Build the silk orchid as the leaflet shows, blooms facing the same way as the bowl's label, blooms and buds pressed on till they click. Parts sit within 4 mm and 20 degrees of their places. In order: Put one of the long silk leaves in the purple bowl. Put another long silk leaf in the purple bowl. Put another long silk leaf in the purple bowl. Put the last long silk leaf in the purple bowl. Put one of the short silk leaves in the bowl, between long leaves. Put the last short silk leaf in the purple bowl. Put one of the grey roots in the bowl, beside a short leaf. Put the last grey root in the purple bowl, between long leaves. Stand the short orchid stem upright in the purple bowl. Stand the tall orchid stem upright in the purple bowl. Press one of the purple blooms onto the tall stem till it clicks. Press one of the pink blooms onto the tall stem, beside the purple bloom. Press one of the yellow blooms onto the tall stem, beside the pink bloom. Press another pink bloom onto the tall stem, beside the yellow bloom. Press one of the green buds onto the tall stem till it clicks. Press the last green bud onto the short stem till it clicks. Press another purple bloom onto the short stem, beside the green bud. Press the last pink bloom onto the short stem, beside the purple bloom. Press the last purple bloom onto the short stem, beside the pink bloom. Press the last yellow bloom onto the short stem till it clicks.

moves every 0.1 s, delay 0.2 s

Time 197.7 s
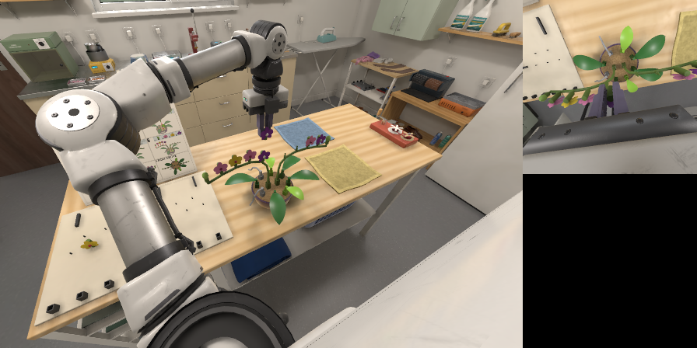C546 R513582374498600499590503544012e449540314

R546513514
R527516509
R511515505
R503508501
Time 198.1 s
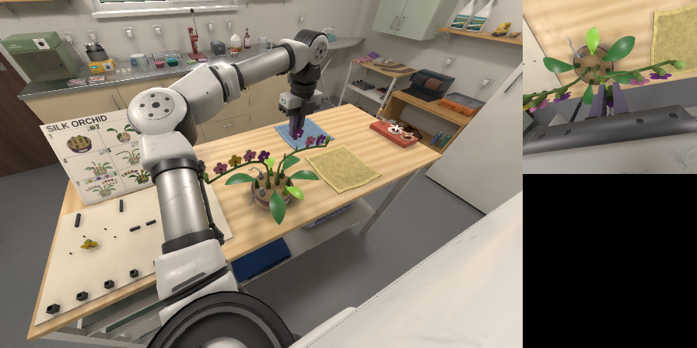C546 R532588379497600499590503544012e464544324

hold
hold
hold
R500501500
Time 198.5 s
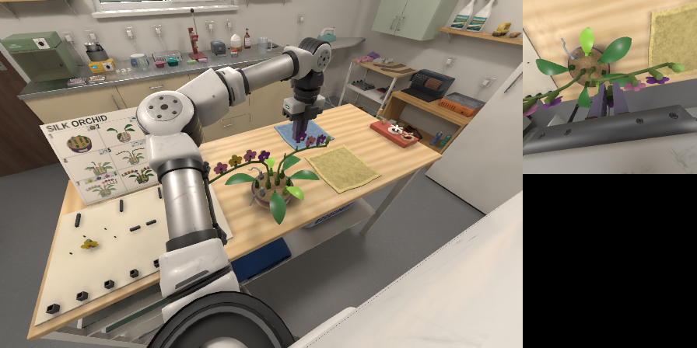C546 R533590380498600499590503545012e464545324

R500503501
R500505501
R499506501
R499506501499501500500
R499506500
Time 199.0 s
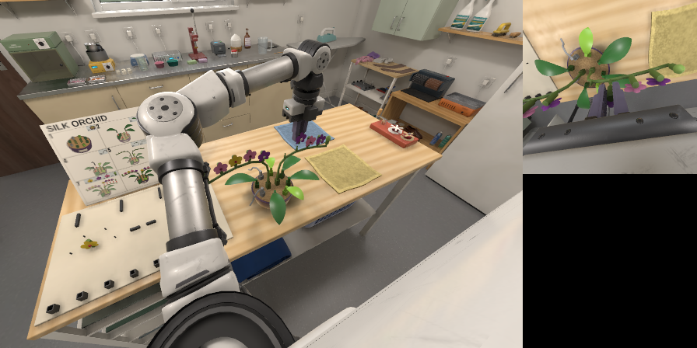C546 R533592380498600499590503544012e464546324

R500506500
R500506500
R500505500
R500505500
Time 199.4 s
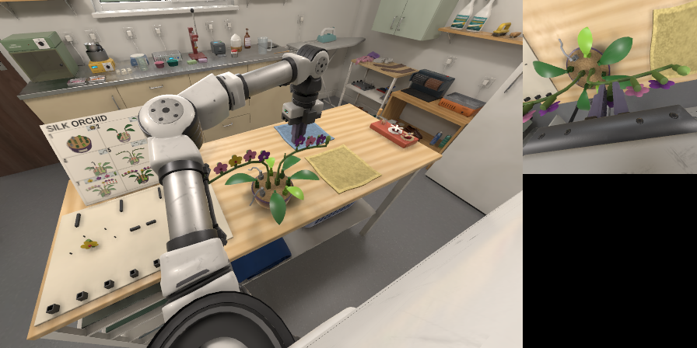C546 R533595380497600498590503544012e464547325

R500505500
R500505500
R500505500
R500505499
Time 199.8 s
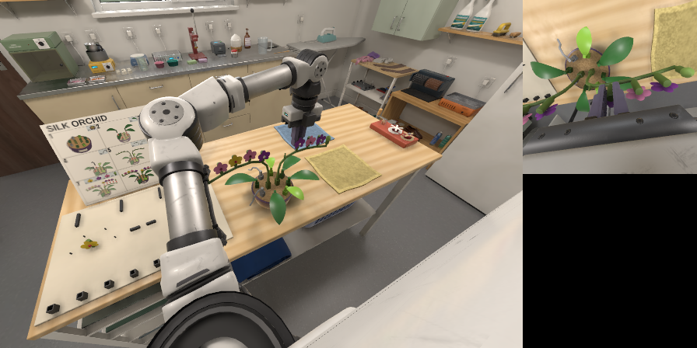C546 R533597380497600498590503544012e464548325

R500505499
R500500500
hold
hold
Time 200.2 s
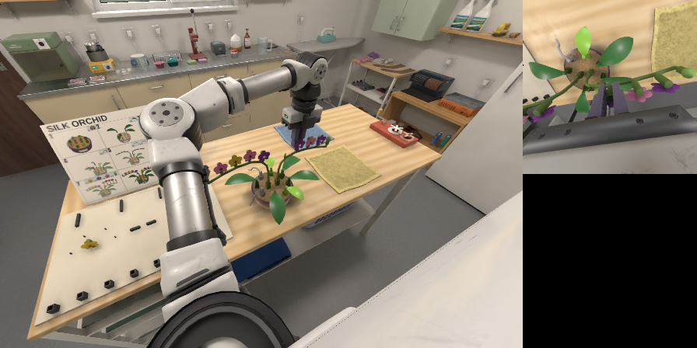C546 R533597380497600498590503544012e464548325

hold
hold
hold
R500500500500500500513
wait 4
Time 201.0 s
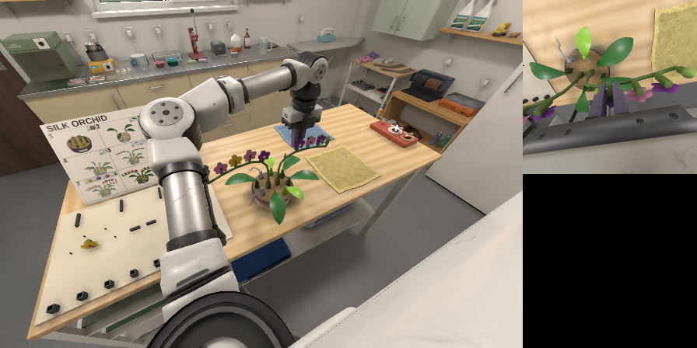C546 R533597380497600499590503544015e463548325

hold
R500499500
R499489500
R499475499
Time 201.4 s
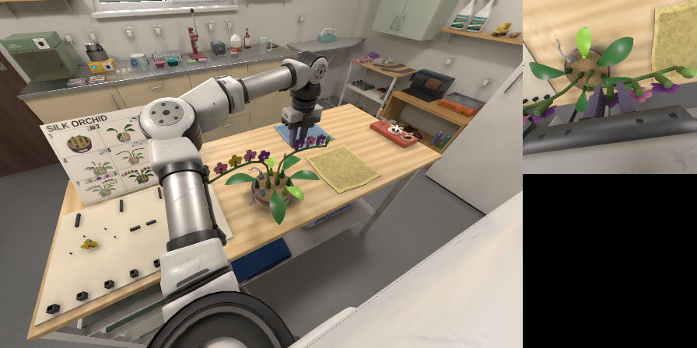C546 R533597380497600498590503544025e464548325

R491468496
R480469492
R462478486
R447487480
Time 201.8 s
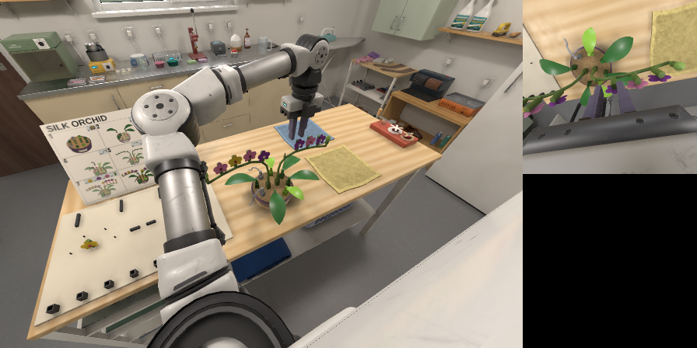C546 R529585378498600499590503544025e461542322

R438493476
R436495475
R436498475e452505460
R436502475499499499500
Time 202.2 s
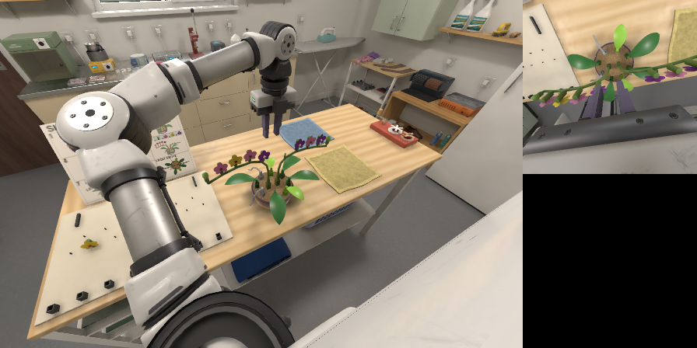C546 R500581368498600499590503544025e441540308

R436506475
R437509475500500500500
R438512476
R438516477
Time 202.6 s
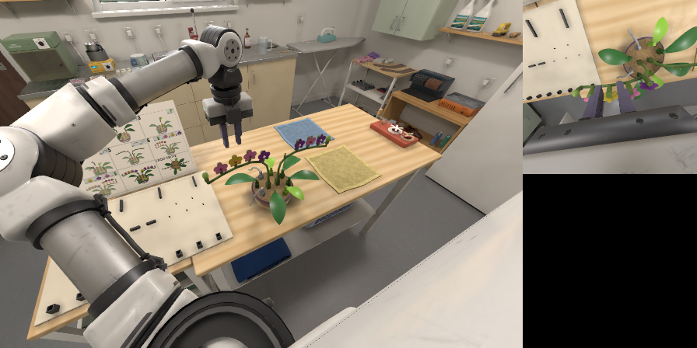C546 R476583359499600499590502544025e423544289

R439521477
R441525477
R442527477500500500500e484512455
R442528478e488508455
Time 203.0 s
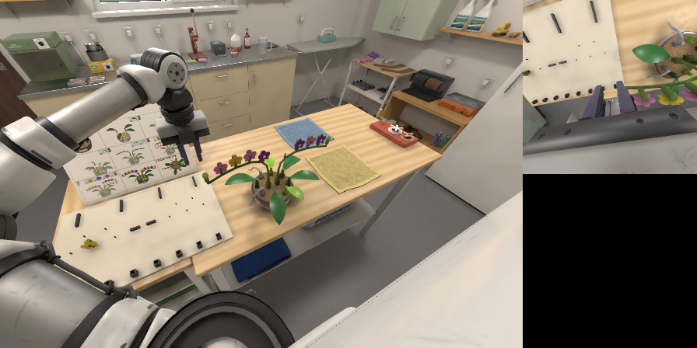C546 R449592349498600499590502544025e411552270

R442527478
R442527478500500500500
R442528478
R442528478
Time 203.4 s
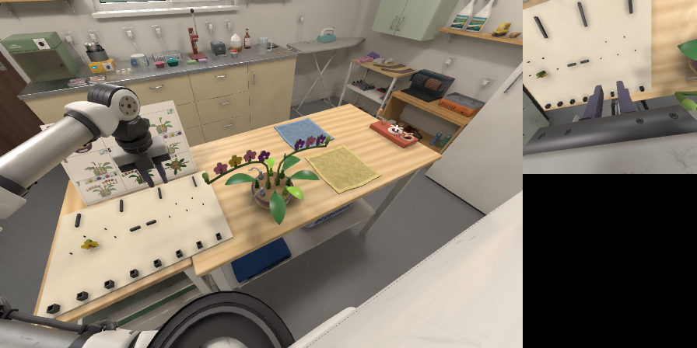C546 R424604340499600499590501544025e406557252

R442527478501500500500
R442528478
R442528478
R442527479
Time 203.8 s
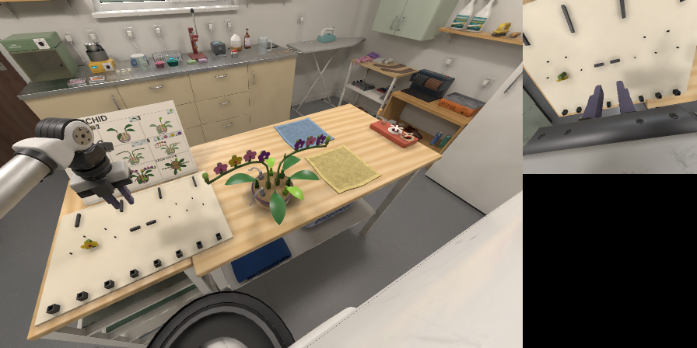C546 R395618329499600500590501544025e405566240

R444527479
R448527480
R463525486
R481521493
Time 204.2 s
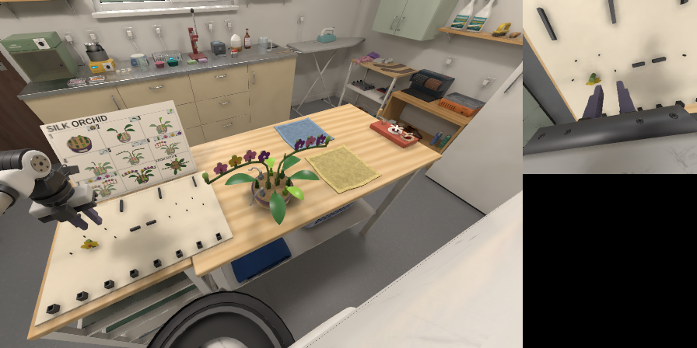C546 R372630320499600499590501544025e405572236

R493512499
R498505500
hold
hold
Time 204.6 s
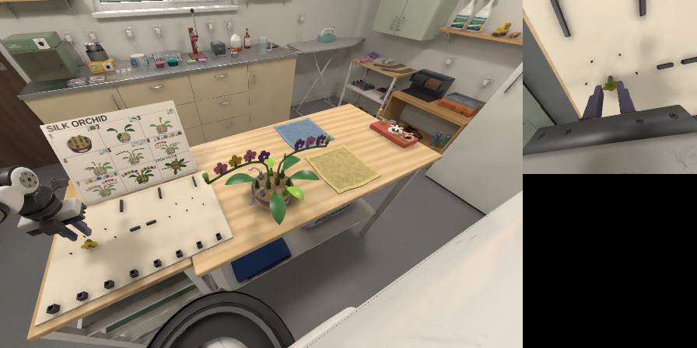C546 R369634319499600499590501544025e404575235

R500504501501501501500
R500510501
R500518500
R500522500
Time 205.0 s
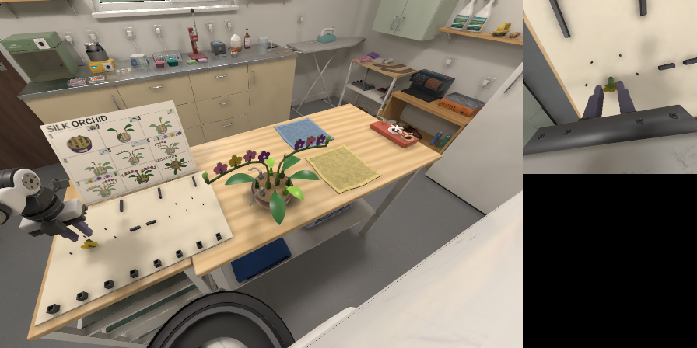C546 R369636319498600500590502543025e404576235

R500521500
R501517501
R500509500
R500503500
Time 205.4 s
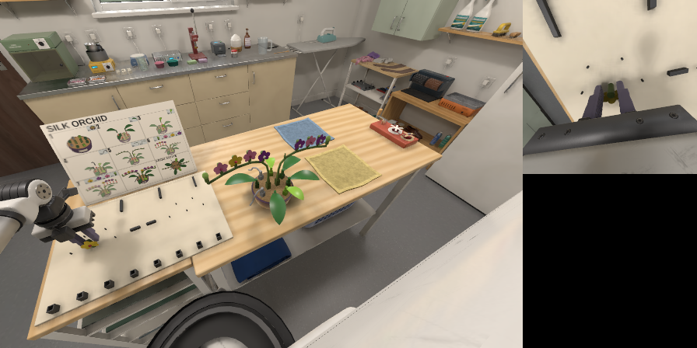C546 R369645319498600500590502543025e405580235

hold
hold
R500500500500500500475
hold
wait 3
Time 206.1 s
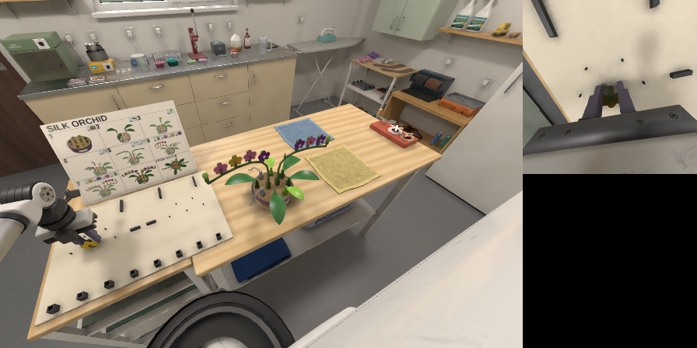C546 R369646319498600500590502543021e405581235

hold
hold
hold
R500494500
R500483500
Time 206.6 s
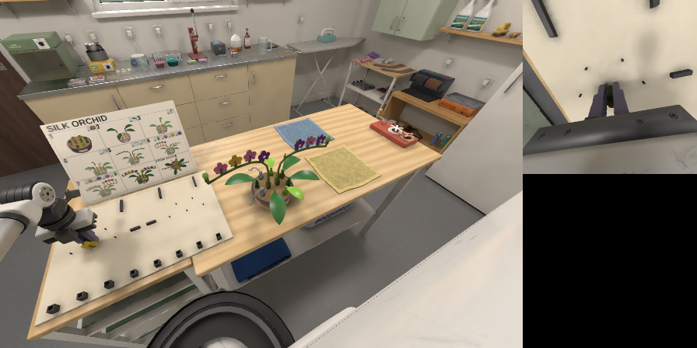C546 R369646319498600500590502543012e405581235

R507473502e500490498
R519468507
R533468512
R545468517
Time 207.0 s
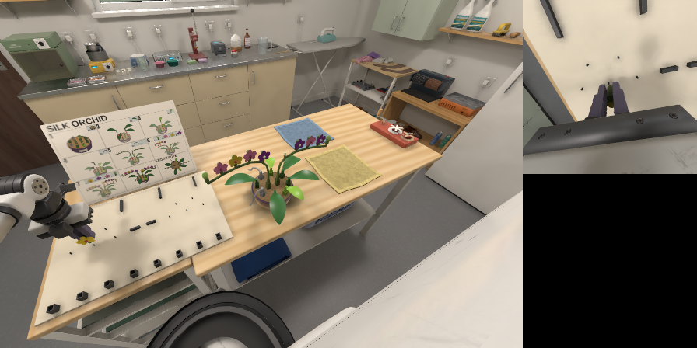C546 R374634321498600501590502543012e405576235

R554469520
R556469521
R556469521
R556469520499500499500
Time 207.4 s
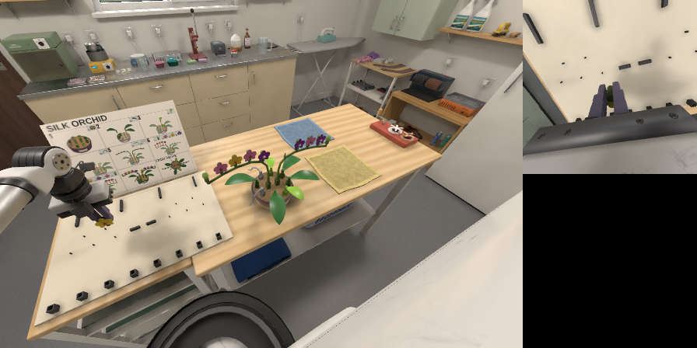C546 R397620329497600501590502543012e405568238

R556469520
R555469521e503482529
R555469521e504484531
R555469521499500500500
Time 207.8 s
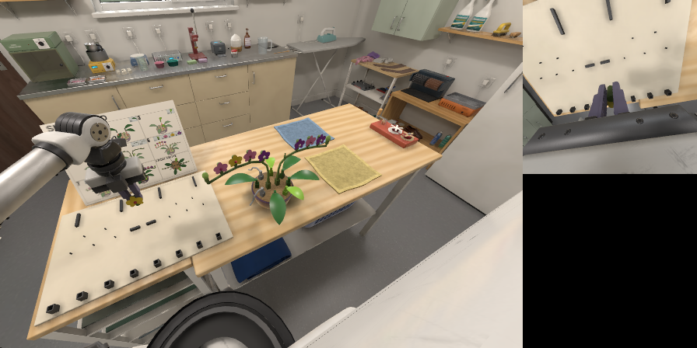C546 R419608337498600500590502543012e406560248

R556469521
R556469521
R555469521
R555470521
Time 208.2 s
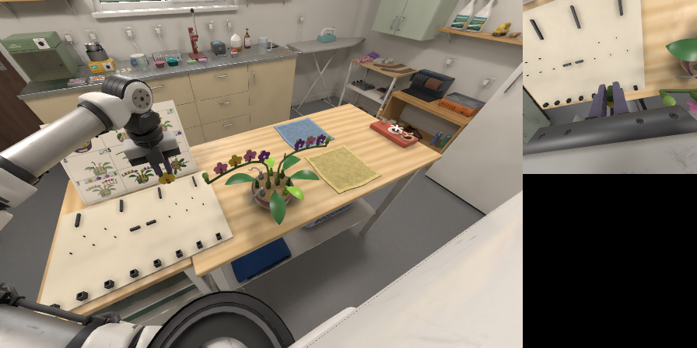C546 R446593347497600499590503543012e410551264

R556472521
R558475522500500500500
R559480523
R560485523500500500500e532488545
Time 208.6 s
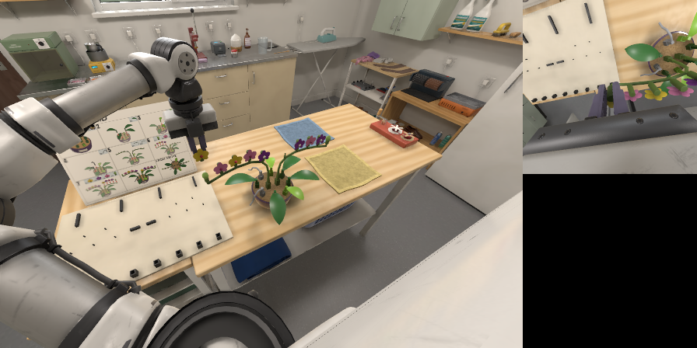C546 R468582355498600499590503543012e420541281

R561491523
R562498524500500500500
R562506524
R561512523e539514545
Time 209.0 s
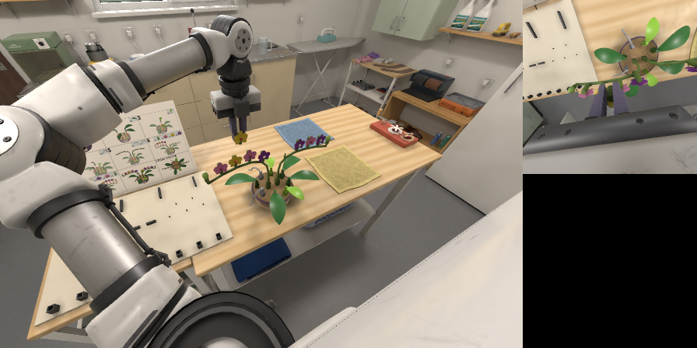C546 R498579366497600498590503543012e435536300

R555519521e535522541
R546527518e531519532
R532529512
R516526506
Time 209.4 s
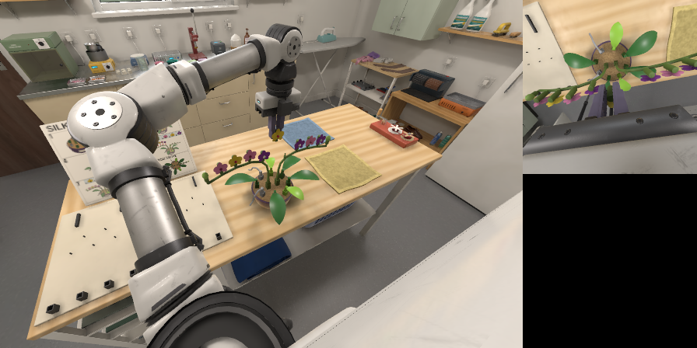C546 R519586373497600498590503543012e452542317

R504519502
hold
R499502500
hold
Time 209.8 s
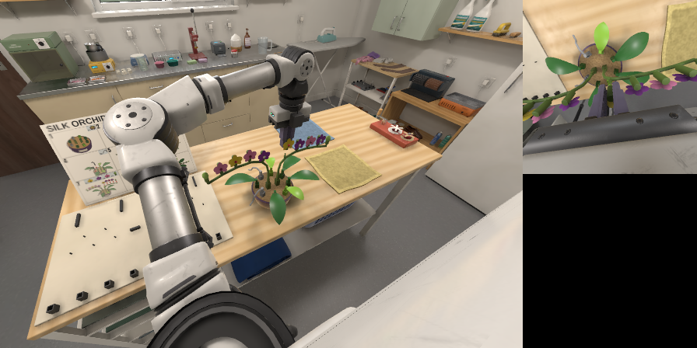C546 R523594375498600499590503543012e454546320

hold
R499501500
R500504500499500500500
R500506501
R500506501
R500505501
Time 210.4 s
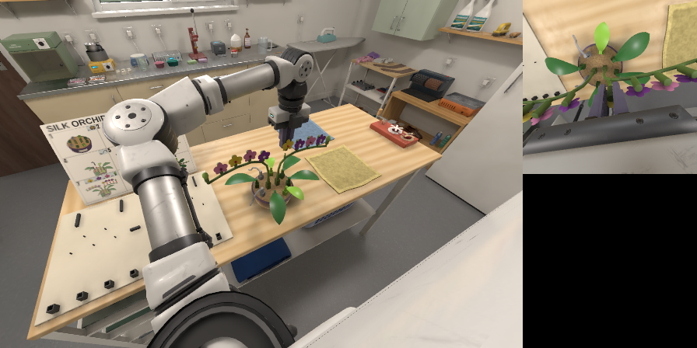C546 R523595375497600498590503543012e454547320

R500505500
R500506500
R499505500
R499505500
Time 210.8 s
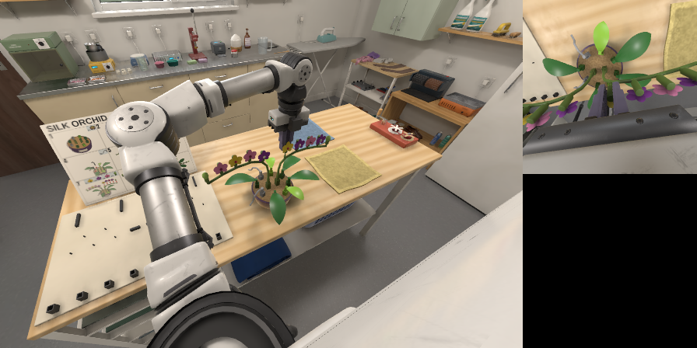C546 R523597375498600498590503543012e453548320

R500505500
R500505500
R500505500
R500505500
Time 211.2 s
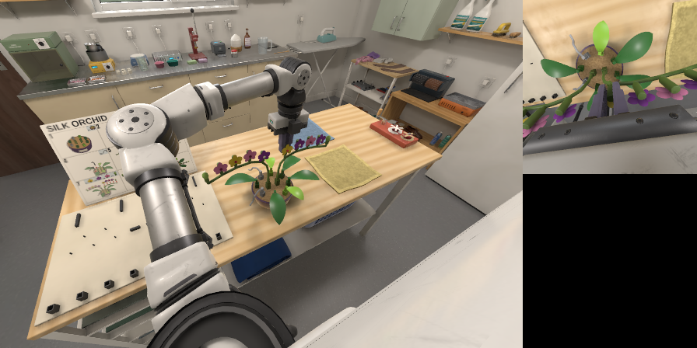C546 R523600375497600498590503543012e453549320

R500505499
R500504499
R499504500499500500500
R500500500499500500500
